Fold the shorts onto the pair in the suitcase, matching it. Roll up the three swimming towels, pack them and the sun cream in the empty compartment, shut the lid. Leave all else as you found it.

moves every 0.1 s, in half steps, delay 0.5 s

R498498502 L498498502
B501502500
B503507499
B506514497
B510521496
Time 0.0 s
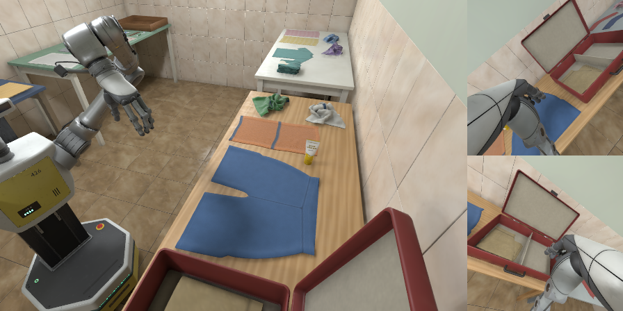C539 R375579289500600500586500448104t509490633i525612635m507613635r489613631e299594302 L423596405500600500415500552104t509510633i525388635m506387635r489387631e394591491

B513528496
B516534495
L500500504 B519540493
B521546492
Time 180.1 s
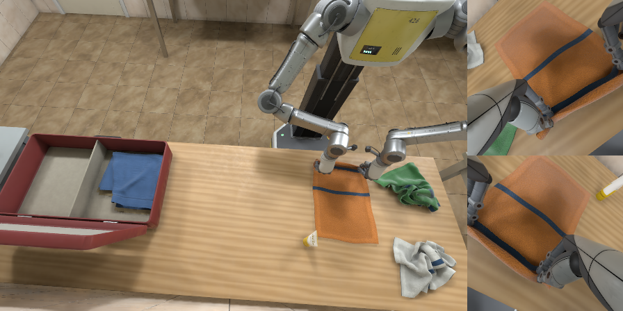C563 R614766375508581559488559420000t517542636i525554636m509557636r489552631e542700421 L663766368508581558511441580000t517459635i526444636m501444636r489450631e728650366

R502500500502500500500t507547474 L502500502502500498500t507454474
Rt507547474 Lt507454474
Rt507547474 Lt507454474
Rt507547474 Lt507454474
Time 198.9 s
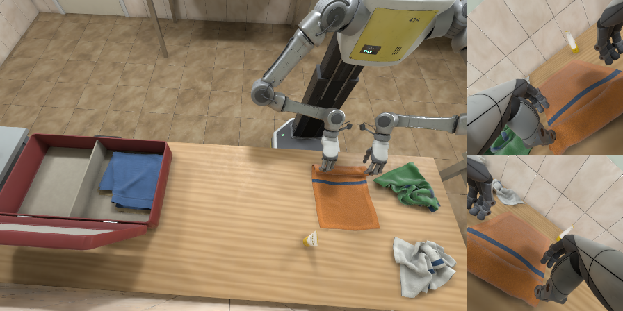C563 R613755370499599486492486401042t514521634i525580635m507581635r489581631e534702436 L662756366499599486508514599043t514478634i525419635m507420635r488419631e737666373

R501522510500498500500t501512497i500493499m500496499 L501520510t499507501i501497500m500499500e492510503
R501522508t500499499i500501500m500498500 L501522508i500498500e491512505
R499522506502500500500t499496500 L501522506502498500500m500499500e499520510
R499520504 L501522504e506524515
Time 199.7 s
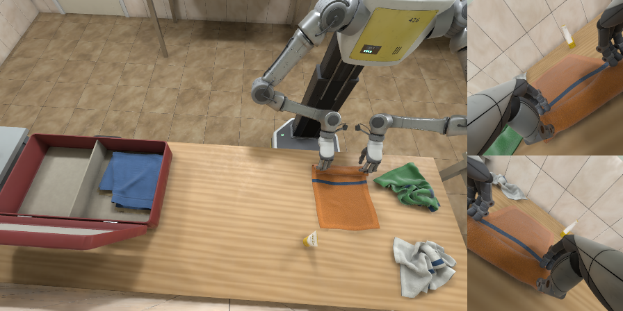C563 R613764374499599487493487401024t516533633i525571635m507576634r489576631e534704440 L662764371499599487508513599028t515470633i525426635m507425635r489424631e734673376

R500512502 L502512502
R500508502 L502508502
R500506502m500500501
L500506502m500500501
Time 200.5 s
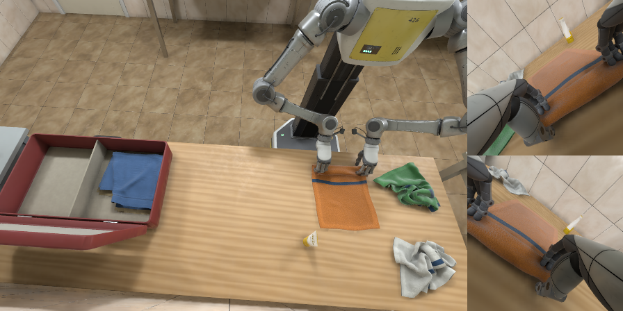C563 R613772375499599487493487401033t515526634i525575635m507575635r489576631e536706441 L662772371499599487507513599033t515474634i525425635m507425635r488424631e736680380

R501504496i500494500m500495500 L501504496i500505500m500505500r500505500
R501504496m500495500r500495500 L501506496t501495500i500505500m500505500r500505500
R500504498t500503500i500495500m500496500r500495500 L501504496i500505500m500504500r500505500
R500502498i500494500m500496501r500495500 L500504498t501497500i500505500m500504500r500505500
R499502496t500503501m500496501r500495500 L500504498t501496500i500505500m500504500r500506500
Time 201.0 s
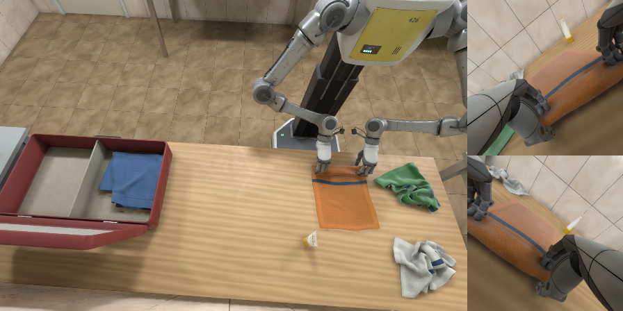C563 R613772375499599487493487401032t515526634i525575635m507575635r489576631e536706441 L662772371499599487507513599033t515474634i525425635m506425635r488424631e735680380

R499504496t500503501i500494500m500496501r500495500 L501504496t501495500i500505500m500504501r500506500
R501504496t501504500i500494500m500495500r500495500 L501504496i500505500m500504501r500506500
R501504496t501507500i500494500m500495500r500494500 L501504496t501494500i500505500m500504501r500506500
R499504496t501508499i500493499m500495500r500494500 L501506496t500498500i500506500m500505500r500506499
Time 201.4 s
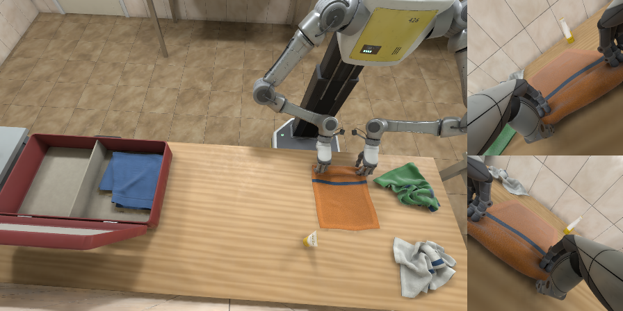C563 R613772374498599487493487401024t515530634i525570636m506570635r489570631e536706440 L662772370499599487507513599023t515470634i525430635m506430635r489430631e736680380

Rt501508499i500493499m500495500r500494500 Li500506500m500505500r500507499
R500504500t501504499i500493499m500495500r500494500 L502506498i500507500m500506500r500507499
Ri500499500m500495500r500494499 Lt501496499i500508499m500506500
Rt502514497i499494498m500497499 Li500502499m500506500r500505499
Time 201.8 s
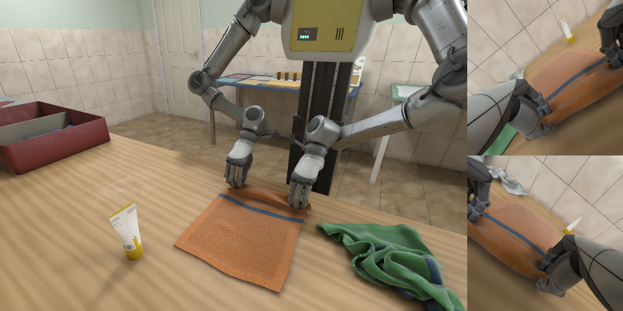C527 R505612420493599489449487415016t515531635i525563636m506564635r489564632e467547515 L547612395493599489551513585016t516467635i524436636m506435635r488437632e618520371

Rt504531489i497486494m499493496 Lt502485496i499507497m500503498
Rt506545479i495477489m499489494r500498500 Lt504468490i497515494m499508496
Rt506544477i494477488m499488494 Lt506455480i495522489m499512493
Rt506543477r500498500 Lt507452477i494523488m499513493
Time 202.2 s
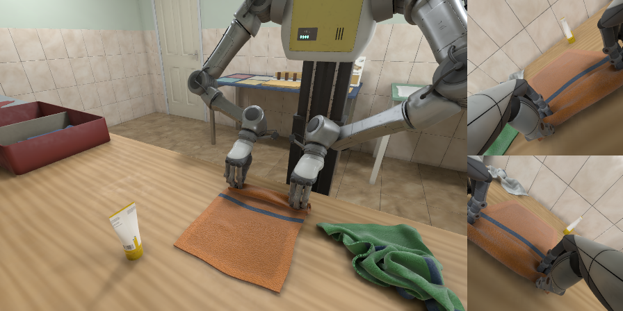C527 R504612419493599489449487415010t516533636i525558636m507560636r489557632e467546514 L546612394493599489551513585013t515470636i525441637m506440636r488443632e618519371

Rt506542477i494476488 Lt507453477m499514493
Rt506542477m500489495 Lt506454477
Rt506543477i493475488 Lt506454477i493524487
Rt506543477 Lt506454477i493525487
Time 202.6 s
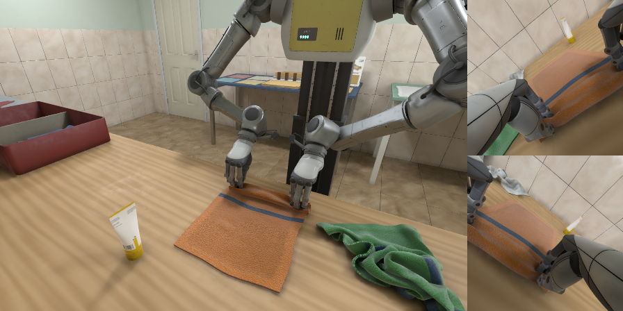C527 R504612419493599490449487415001t517539634i525555635m506556634r489553631e467546514 L546612394493599489551513585008t515469635i525447635m507442636r488446632e618519371

R505502509501500497500t506544476i493475487m499488494e495494498 L507504508501500497500t506454477m501514493
R510498518503500497500t506544476 L513500519503500497500t506454477
R519494529507500495500t506544476 L521494531507500495500t507453477m500515493e501496497
R525486540511500494500t506544476 L526488537511500494500t507453476e502492495
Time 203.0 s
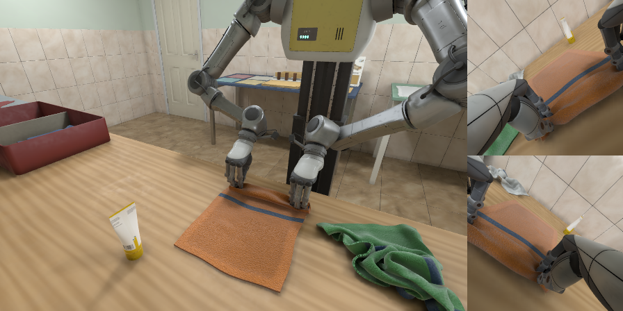C527 R504612419493599490449488415000t517540634i525555636m506556634r489552632e467546514 L546612394493599489551513585005t516465635i525447635m505442635r488446632e618519371

R522482539513500493500t506544476 L523484536512500492500t507453476e504488492
R516482528516500492500t506544476 L519482529516500490500t507453476
R508484510519500489500t506544476 L508484512519500487500t507453476
R498484494523500488500t506544476 L499486496523500486500t507453476
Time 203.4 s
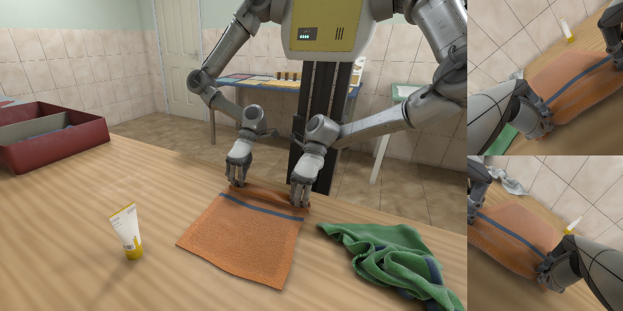C527 R505612421494599490449489415000t517539634i526554636m504555634r489552632e466545514 L547612396494599490551511585004t516465635i525447635m506442635r488446632e618520371

R493486486525500487500t506544476 L493486487524500485500t507453476
R491488482524500485500t506544476 L490486482524502485500t507453476e490448478
R489488481524500485500t506544476 L488488479523502486500t507453476e484448480
R486488479523500486500t506544476 L486490477523500488500t507453476e483452483
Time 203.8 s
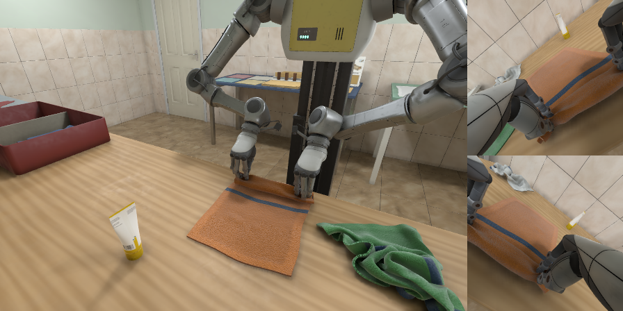C527 R510609428500600500448500414000t517540634i526554636m503554634r489551631e465545516 L552609403499600500551501586003t516465635i525447635m501444635r488449631e619517369

R486492477523500486500t506544476 L488492477525500487500t507453476
R484494474525500487500t506544476 L486492473524500485500t507453476
R486496473525500487500t506544476 L484494474524500485500t507453476
R487498475524500485500t506543476e492474448 L487498475523500486500t507453476
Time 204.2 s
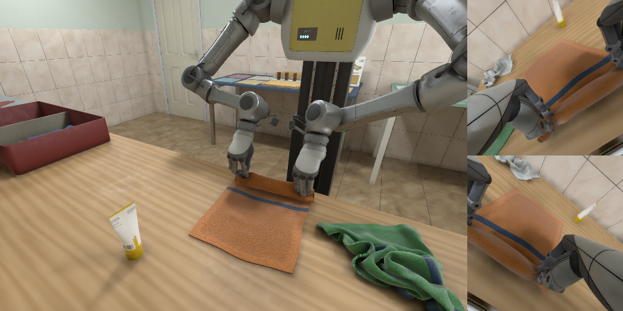C527 R509606426510598517449520416000t517540634i526554636m503554634r489551631e462541509 L551606401511598517550480584003t516465635i525447635m502445635r488449631e618508365

R486500477523500486500t506543476 L488502477523500486500t507453476
R486504477523500488500t506543476 L486504477523500486500t507453476
R485508476523500488500t506543476 L485508476523500486500t507453476
R484510474523500486500t506543476 L486510473523500486500t507453476
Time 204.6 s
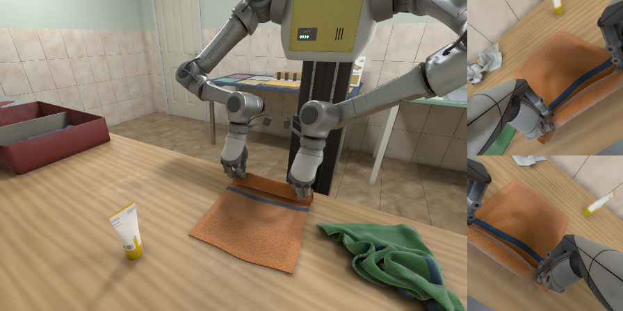C527 R506604423520593532452538421000t517540634i526554636m503554634r489551631e459536499 L549605397519593532548462579003t516465635i525447635m502445635r488449631e615499362

R488512479521500486500t506543476 L488510477521500486500t507453476
R491510480516500490500t506543476 L490512482518500490500t507453476
R493506486513500493500t506543476 L493510487512500492500t507453476
R495504491509500495500t506543476 L497506492509500495500t507453476
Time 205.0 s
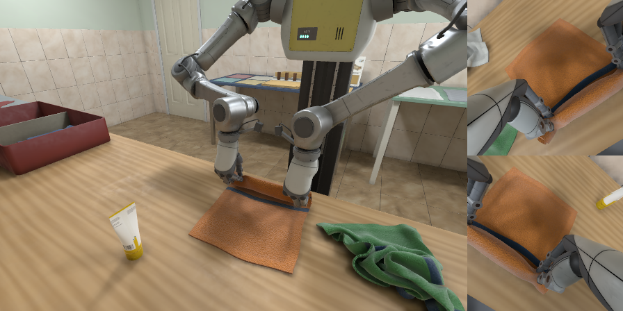C527 R503604418529582549458557430000t517540634i526554636m503554634r489551631e458532488 L545605392529582549543443571003t516465635i525448635m502445635r488449631e608492362

R499502496t506543476 L499502496505500496500t507452476e484508508
R500500500t506543476 Lt507452476
Rt506543476 Lt507452476
Rt506543476 Lt507452476
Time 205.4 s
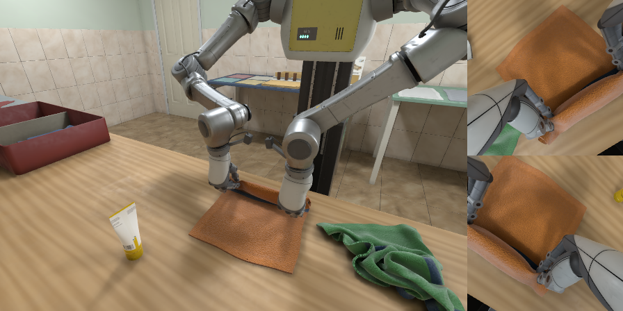C527 R500607412538568563465573442000t517540634i526554636m503554634r489551631e461530478 L542607387537568563535427559003t516465635i525448635m502445635r488449631e600494364

Rt506543477m502490495 Lt507453477m504513494
Rt504535483i495482491m502494496r500504501 Lt505460482i495518491m504509495r500496501
R502498499t501514494i498502499m502505500r500510501 L502496499t502482493i499499499m502498498r500490501
R499496498t499495499i500513500m501514501r500514500 L499494498t500501498i500486500m499488499r500486500
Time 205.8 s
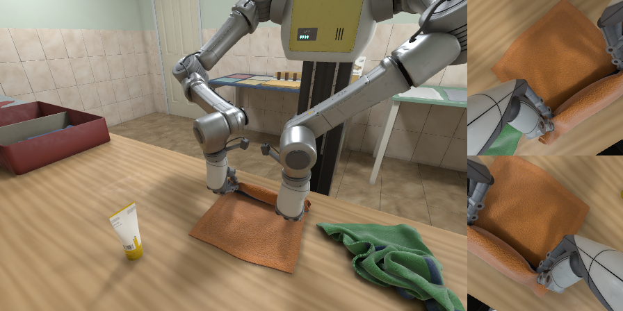C527 R499608411539564566467577445000t517540634i526554636m503554634r489551631e462530475 L541608386540564566533423555002t516465635i525448635m502445635r488449631e598495366

R499494498t498490500i501516500m501515501r500515499 L499494498t499506499i500484500m499487500r501489500
R499494498t498486501i500514499m501513501r500511499 L499494498t499508500i499485499m500489500r500490500
R499494498t499492501i500507500m501505501 L499494498i499491499m500495500r500493500
R499494498i500501500 L501494497t500502500i500498500m500499500
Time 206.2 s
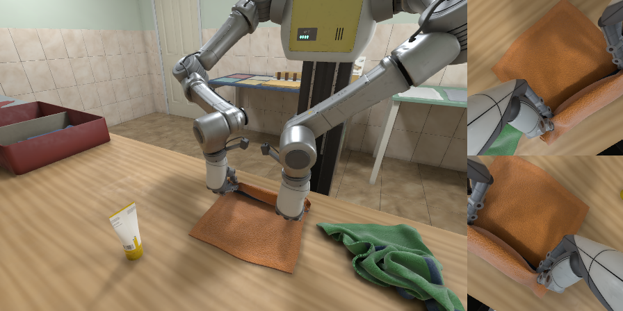C527 R499608411539565565467576444000t517540634i526554636m505554634r489551631e462530475 L541608386540564565533424555003t516464635i525448635m507444636r488448631e598495366

Rt500501500i500498500m500499500 L502496499i500502500r500498500
R502496499
L501498502m500501500
hold
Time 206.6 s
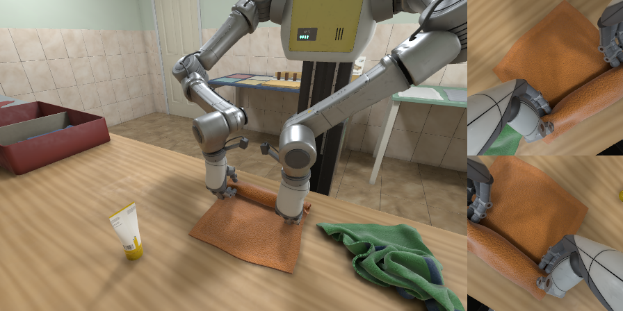C527 R499607410539565565467576444021t516533634i525570636m506570635r489568631e462530475 L541607385540564566533423555022t516468634i525430636m506430635r489433631e597495365

hold
hold
hold
R496490495499500503500t499497500i500503500m500503500r500504500 L498488494499500503500t499504500i500496500m500496500r500496500
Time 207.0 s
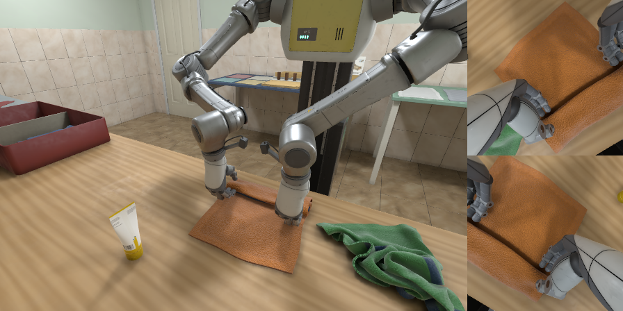C527 R498606409539565565467576444024t515531634i525571635m507571635r489571631e462529474 L541606384540564565533423555025t515470634i525429635m506429635r489429631e597495365

R491478486495500504500t499493500i500507500m500506500r500507500 L493478486495500504500t499507500i500493500m500492500r500493500
R490470482491500505500t498490500i500510500m500509500r500510500 L491472482491500505500t498509500i500490500m500490500r500490500
R490466484488500508500m500508500 L493468486486500507500
R495466493481500513500 L497466492479500512500
R503470503474500516500 L503468503474500516500
R508474510470500517500 L506472511472500518500e523468488
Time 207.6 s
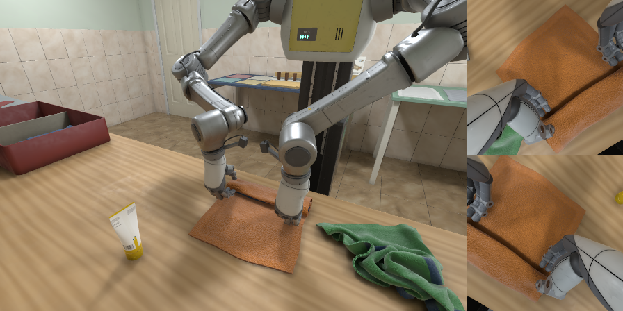C527 R498605408539566565466576444027t515529634i525572635m507573635r489573631e462529474 L540605383539565565534424556028t515472634i524427635m506428635r489427631e598494365

R508476512470500517500 L507476513471500519500
R507482513470500517500e488504538 L508484512471500519500
R508490512472500516500e492508537 L508490512472500518500
R508494512472500516500 L509494514472500518500
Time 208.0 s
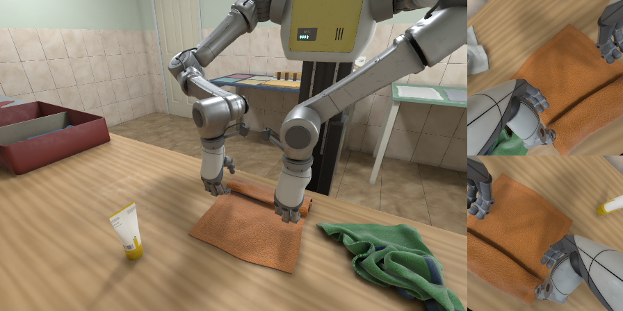C527 R496599405533576556461565435044t514521634i525581635m507582635r489581631e459526476 L538599380534576555539435565044t514479634i525419635m506419635r488418631e600487363

R510498518471500519500 L512498515472500516500
R514500521471500519500 L514500521470500517500
R515502524470500517500 L515502524471500519500e515544507
R516502528470500517500 L518502526471500519500
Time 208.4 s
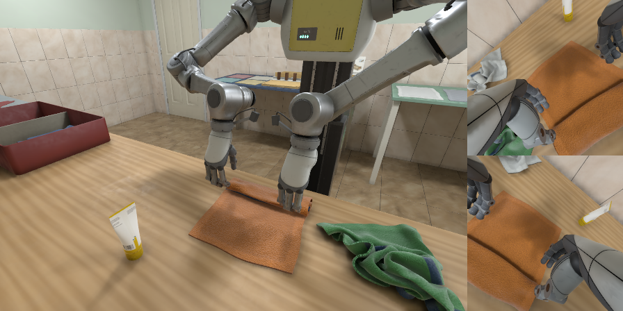C527 R496595407522590537454543422045t514520634i525581635m507582635r489582631e455527486 L539595381522591536547457578045t514479634i525418635m506419635r488418631e606483360

R519502529472500518500 L518502528470500517500
R518504528476500515500 L518504526476498515500
R515504524479500512500e512518534 L514504523479498512500e498540513
R511504519484500510500 L512506517484500508500e493528511
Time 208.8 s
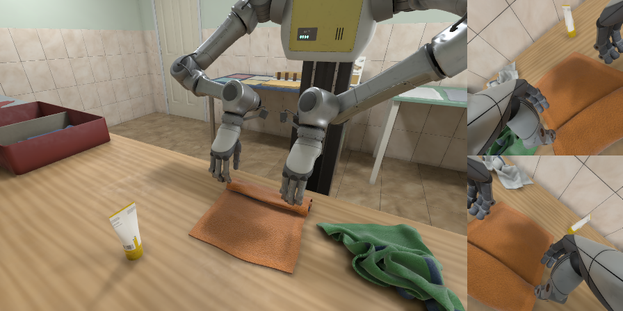C527 R498594409509598515449518416045t514520634i525581635m507582635r489582631e456532495 L540594384509598515551482584045t514479634i525418635m506419635r488418631e612490360

R507502513490500508500 L509504514489500506500
R505502507495500504500 L505502507492500503500
R503500503
L503500501500500500500
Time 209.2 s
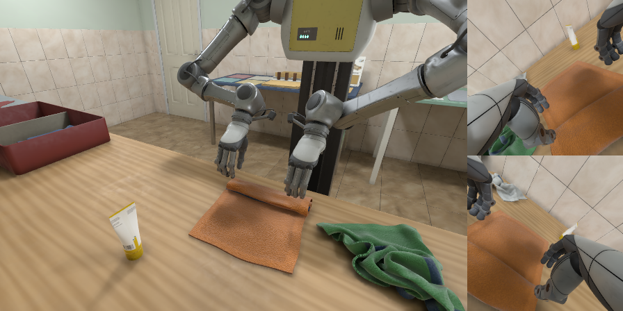C527 R501594414497600495448494414045t514520634i525581635m507582635r489582631e459538506 L543594389496600495551506586045t514479634i525418635m506419635r488418631e615500362

hold
Rt500503500i500498500m500498500r500499500 Lt500498500i500501500m500502500r500502500
R504500505t501505500i500495500m500495500r500496500 L504500505t501495500i500504500m500505500r500505500
R505502509t501505500 L505502509r500505500
